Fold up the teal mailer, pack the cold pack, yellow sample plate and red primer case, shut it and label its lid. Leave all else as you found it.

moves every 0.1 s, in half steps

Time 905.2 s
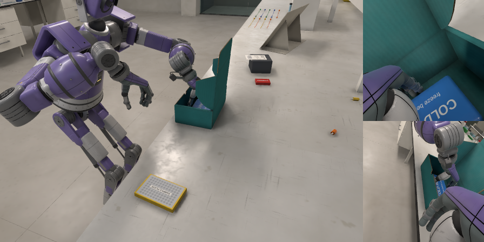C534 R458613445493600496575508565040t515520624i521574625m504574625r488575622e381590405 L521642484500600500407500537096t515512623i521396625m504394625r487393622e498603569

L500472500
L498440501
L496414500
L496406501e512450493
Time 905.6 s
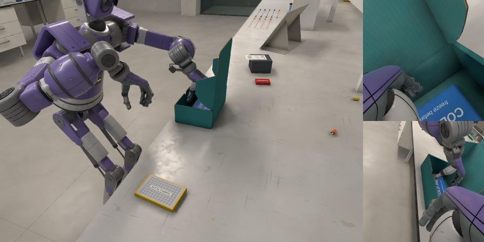C534 R458613445493600496575508565040t515520624i521574625m504574625r488575622e381590405 L520631484500600500407500537096t515512623i521396625m504394625r487393622e499598568

L494402507500502500500e511444496
L491406516500504500500
L487436537501516502500
L484474556503530501500
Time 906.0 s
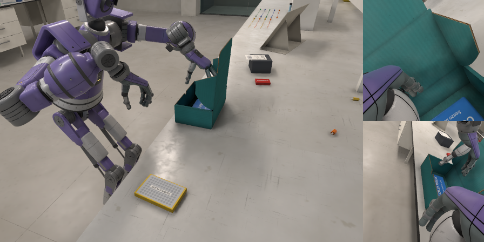C534 R458613445493600496575508565040t515520624i521574625m504574625r488575622e381590405 L518613488500600500409500542096t515512623i521396625m504394625r487393622e501589570

L480494570503534501500
L480500575503534503500
L479500577503536503500
L479500577503536503500
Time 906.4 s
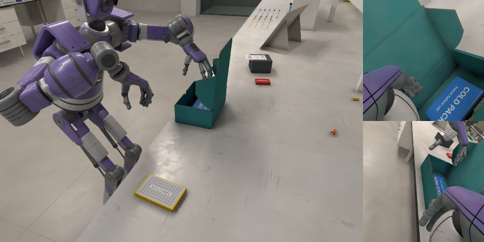C534 R458613445493600496575508565040t515520624i521574625m504574625r488575622e381590405 L514612504499600502423498564096t515512623i521396625m504394625r487393622e499590589

L478500575501536504500
L479502577501536504500
L479500577503536501500
L478500575503536501500e456486584
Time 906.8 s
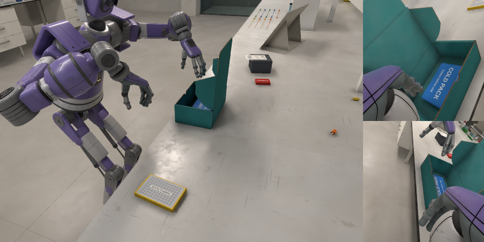C534 R458613445493600496575508565040t515520624i521574625m504574625r488575622e381590405 L509612520499600504443497582096t515512623i521396625m504394625r487393622e492590608

L478500575503536503500e451482582
L479500577501534504500
L479500577501534504500
L478502575503536503500
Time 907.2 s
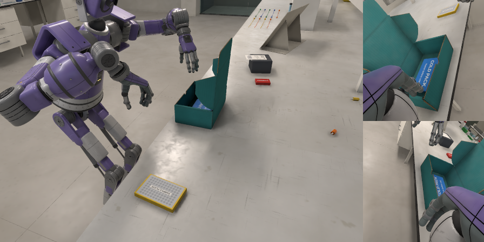C534 R458613445493600496575508565040t515520624i521574625m504574625r488575622e381590405 L504612536499600505466495594096t515512623i521396625m504394625r487393622e480586625

L481500576503536503500
L481500572503532503500
L487500544501520502500
hold
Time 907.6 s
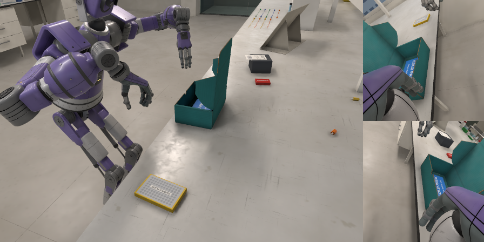C534 R458612445493600496575508565040t515520624i521574625m504574625r488575622e381590405 L500612550500600506488494599096t515512623i521396625m504394625r487393622e469582635

hold
hold
hold
hold
B500498500
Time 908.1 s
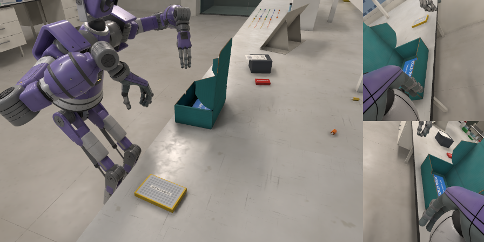C534 R458613445493600496575508565040t515520624i521574625m504574625r488575622e381590405 L500612550499600506489493599096t515512623i521396625m504394625r487393622e469582635

B500494500
B500489500
L499500498 B500489500
B502493500
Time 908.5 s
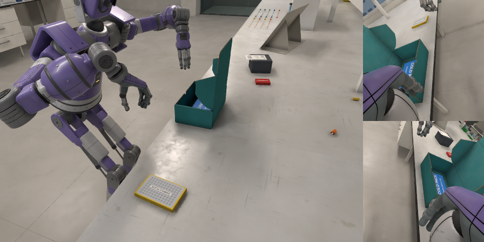C534 R457613441493600496575508565040t515520624i521574625m504574625r488575622e380590401 L499612546499600507489493599096t515512623i521396625m504394625r487393622e468582632

B511497500
B526497500
B539494500
B545492500
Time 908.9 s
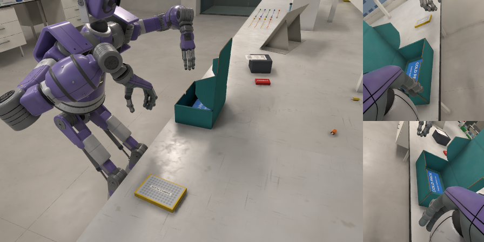C534 R465612437493600495575508565040t515520624i521574625m504574625r488575622e388590396 L507612542500600506488494599096t515512623i521396625m504394625r487393622e476582626

B542493500
B530495499
L496498506500500500500 B513498499
hold
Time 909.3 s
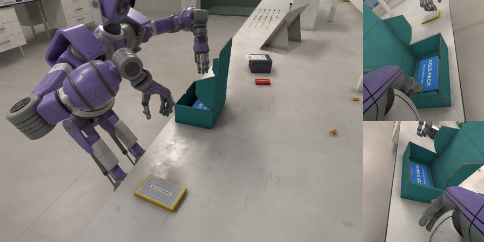C534 R477613428492600496575508565040t515520624i521574625m504574625r488575622e399590389 L520612534499600507489493599096t515512623i521396625m504394625r487393622e488582619

hold
hold
hold
hold
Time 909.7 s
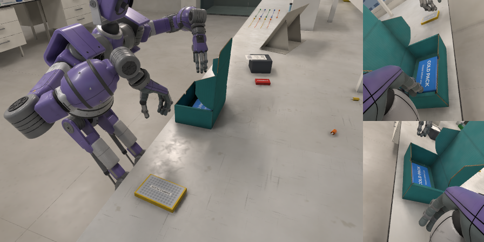C534 R476613429493600496575508565040t515520624i521574625m504574625r488575622e399590389 L519612535499600507489493599096t515512623i521396625m504394625r487393622e488582619

hold
hold
hold
hold
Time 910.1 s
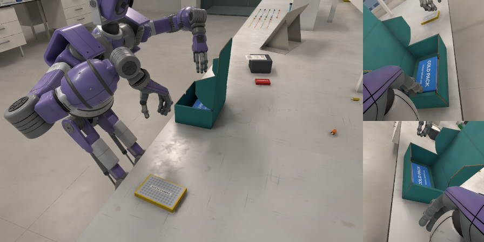C534 R476613429493600496575508565040t515520624i521574625m504574625r488575622e399590389 L519612535499600507489493599096t515512623i521396625m504394625r487393622e488582619

hold
hold
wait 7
R501504465499494496500t500495500i500504500m500505500r500504500
R500506431497490493500t500490500i500510500m500510500r500510500
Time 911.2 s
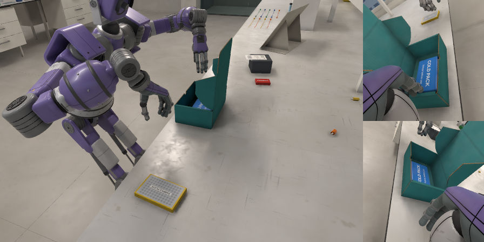C534 R476613424495600495574507567044t515518624i521576625m504577625r488577622e398589389 L519612535499600507489493599096t515512623i521396625m504394625r487393622e488582619

R501508416496488491500t500485500i500515500m500515500r500515500
R502508418496486491500t500482500i500517500m500517500r500517500
R502508418496486491500t500481500i500518500m500518500r500518500
R501506416494486491500t500482499i500514500m500517500r500516500
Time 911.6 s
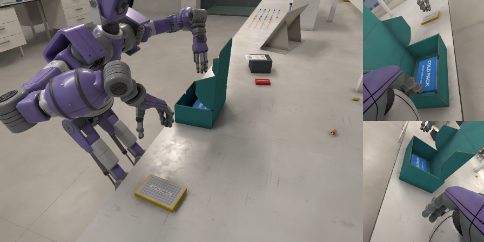C534 R477615406503600493567504574087t515495625i521598626m504598626r488598622e391585390 L519612535499600507489493599096t515512623i521396625m504394625r487393622e488582619

R502508418494486491500m500512500r500511499
R502508419496488491500i500505499
R502508419496488491500
R502508418494486491500r500501500
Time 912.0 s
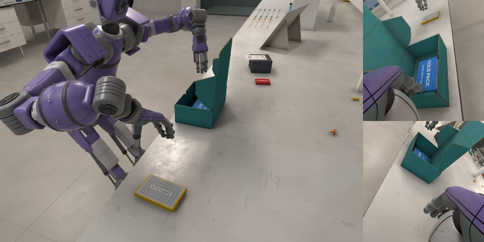C534 R477616389511599491560501580096t515488623i521605624m504606626r488606621e392587390 L519612534499600507489493599096t515512623i521396625m504394625r487393622e488582619

R502508418494486490500
R502508418494488490500
R502510418494488491500
R502518424494488491500
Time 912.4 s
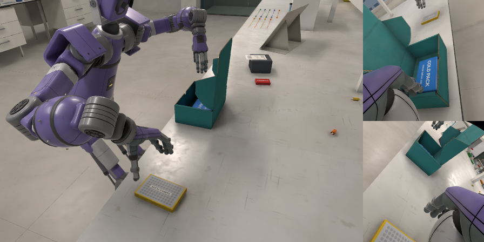C534 R478618371519598489552499586096t515488623i521606624m504606626r488607621e399591390 L519612535499600507489493599096t515512623i521396625m504394625r487393622e488582619

R501542444496490495500
R501558470
R502542488
R501514497
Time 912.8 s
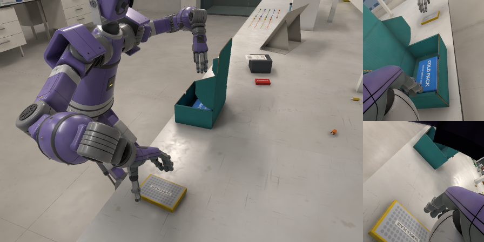C534 R478627365521597489549499587096t515488623i521606624m504606626r488607621e404595390 L519612534499600507489493599096t515512623i521396625m504394625r487393622e488582619

R500502500497500499500
hold
hold
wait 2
Re496494500
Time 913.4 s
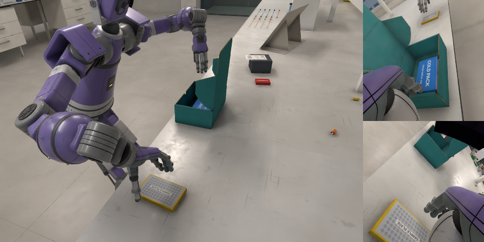C534 R478627365521597488549500587096t515488623i521606624m504606626r488607621e403595390 L519612534499600507489493599096t515512623i521396625m504394625r487393622e488582619

hold
R500498500
hold
hold
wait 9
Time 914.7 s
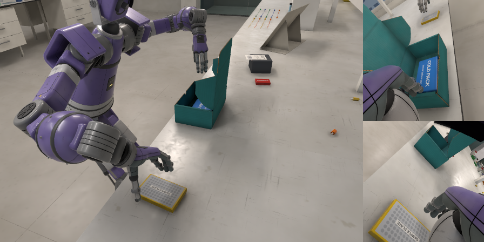C534 R478627365521597488549500587096t515488623i521606624m504606626r488607621e403594390 L519612534499600507489493599096t515512623i521396625m504394625r487393622e488582619

R508524525
R517546547500498500500
R517552536
R514544514
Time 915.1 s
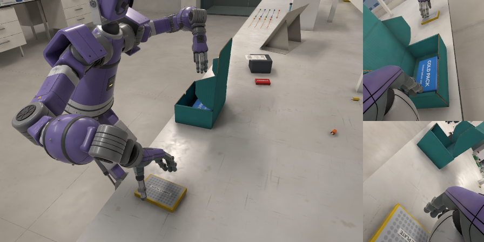C534 R481635371521597488548500588096t515488623i521606624m504606626r488607621e401597391 L519612535499600507489493599096t515512623i521396625m504394625r487393622e488582619

R511544500
R507538497
R504524499
hold
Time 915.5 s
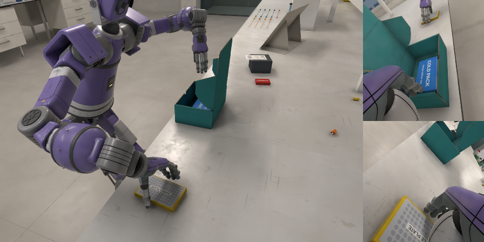C534 R483642371521597489548500588096t515488623i521606624m504606626r488607621e402600391 L519612534499600507489493599096t515512623i521396625m504394625r487393622e488582619

hold
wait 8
Rt500511502i500491501m500495500r500495500
hold
Ri500492501r500495500
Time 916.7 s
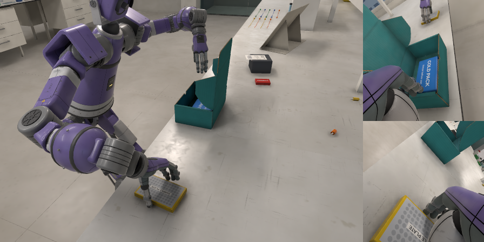C534 R483642371521597488548500588090t515495624i521598625m504603625r488603621e402600391 L519612534499600507489493599096t515512623i521396625m504394625r487393622e488582619

Rt500506500i500495500m500495500r500495500
Ri500495500r500495500
Rt500499500i500499500m500495500r500495500
Ri500501500m500495500r500495500
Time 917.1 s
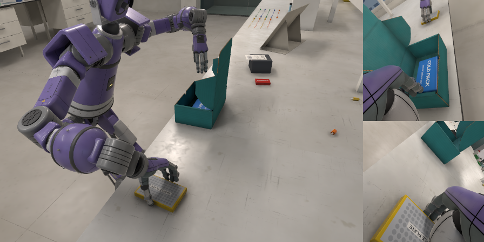C534 R483642371521597488548500588084t515498624i521595625m504598625r488597621e402600391 L519612534499600507489493599096t515512623i521396625m504394625r487393622e488582619

Rm500495500r500495500
Rm500495500r500495500
Rt500505501i500497501m500499500r500496500
Rt500514501i500492501m500498500
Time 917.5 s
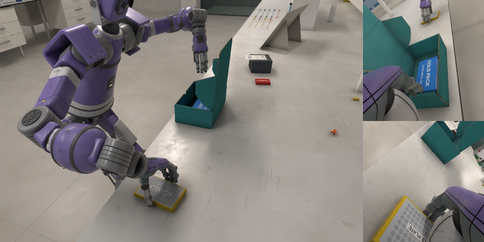C534 R483642371521597488548500588084t515496624i521596625m504594625r488591621e402600391 L519612534499600507489493599096t515512623i521396625m504394625r487393622e488582619

Rt500523501i500487501m500496500
Rt501523501i500487501m500493500
Ri499486501m500492500
Rt501521500r500499500
hold
Ri500486501
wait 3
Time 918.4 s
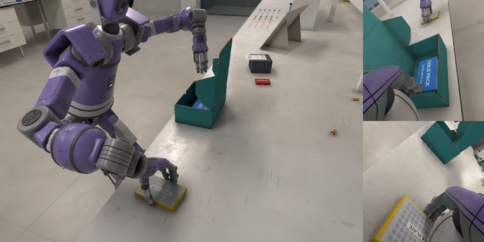C534 R483642371521597488548500588079t515500625i521595626m504595625r488590621e402600391 L519612534499600507489493599096t515512623i521396625m504394625r487393622e488582619

hold
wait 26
R500476500 L534502510500484500500
R500448500 L568506518499470498500
R496422501 L581508524497464499500
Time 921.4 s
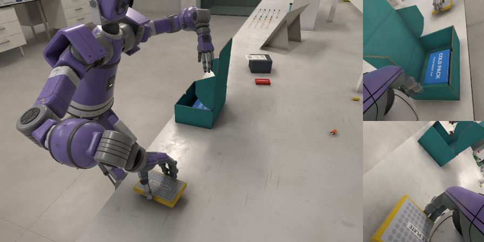C534 R482635371522597488548500588079t515500625i521595626m504595625r488590621e402599391 L528613537499600506475494597096t515512623i521396625m504394625r487393622e488582619

R491406506 L582508523497462499500
R489398511 L582508523499462498500
R490402523501502502500e495466493 L582508523499462496500
R491426553503508507500e479466496 L584506522499462496500
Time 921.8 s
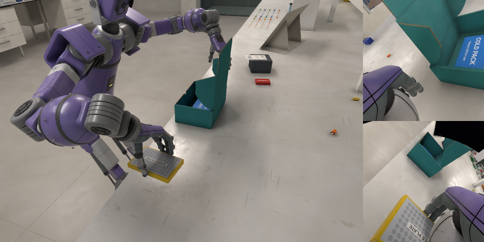C534 R480615375520597488549501587079t515500625i521595626m504595625r488590621e402592390 L545614542498600504449495586096t515512623i521396625m504394625r487393622e490584617

R491452581506516510500e467472498 L582506523499462496500
R495474595507520512500 L581508524499464498500
R495482601507520512500 L582508523499464496500
R496486603507520512500 L582506521500462496500
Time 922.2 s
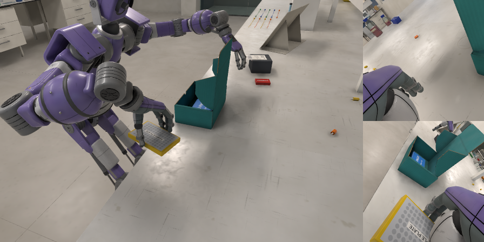C534 R479609396510599489561503579079t515500625i521595626m504595625r488590621e395587389 L563616547498600502428497569096t515512623i521396625m504394625r487393622e495586613

R496486603507520512500 L580506522500462496500
R495486601506520510500 L582506521499462496500
R495486605509520512500 L584508522499462496500
R496486603509520512500 L582506521499464498500e532500461
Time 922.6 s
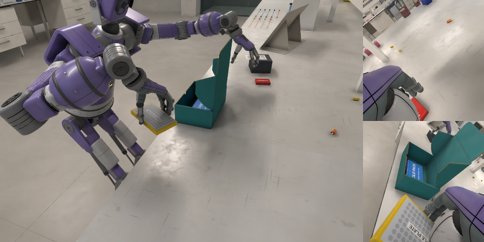C534 R477606418499600493572505569079t515500625i521595626m504595625r488590621e396586389 L580617551498600501412498547096t515512623i521396625m504394625r487393622e501589606

R495488597506518510500 L582506521499464498500
R497492557505510507500 L580506522499462496500
R498496522503504503500 L577514521500464496500
L557538514500474496500
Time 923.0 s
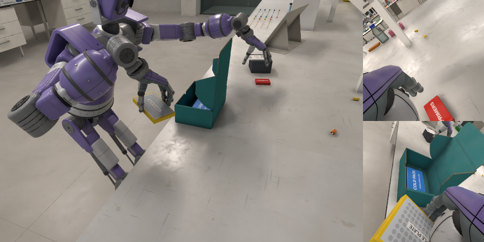C534 R476604428495600495576507564079t515500625i521595626m504595625r488590621e402589389 L597620556499600500403499523096t515512623i521396625m504394625r487393622e508589596

L535560507501484497500
L517548504
hold
hold
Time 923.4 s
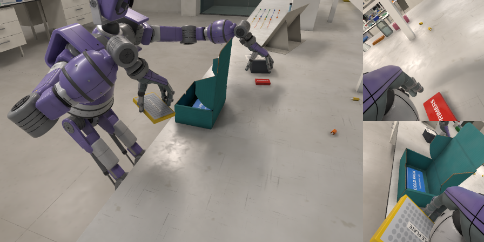C534 R476604428495600496576507565079t515500625i521595626m504595625r488590621e401589389 L600628557500600500402500518096t515512623i521396625m504394625r487393622e509592593

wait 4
L500500500
hold
hold
hold
L527520487500494500500
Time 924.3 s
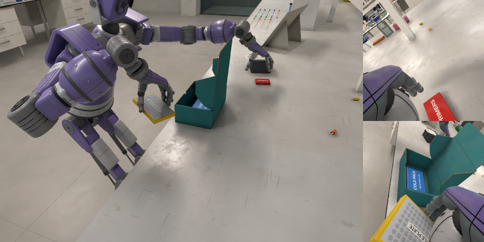C534 R476604428495600496576507565079t515500625i521595626m504595625r488590621e401589389 L600628557500600500402500517096t515512623i521396625m504394625r487393622e509592593

L548542474500490500500
L540552476
L521548487
L507546497499498498500
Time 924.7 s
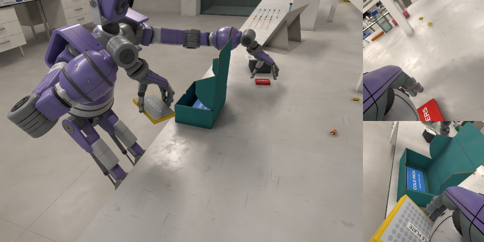C534 R476604428495600496576507565079t515500625i521595626m504595625r488590621e401589389 L607638552499600500401499514096t515512623i521396625m504394625r487393622e514594583

L503542501
L500526500
hold
hold
R500500500
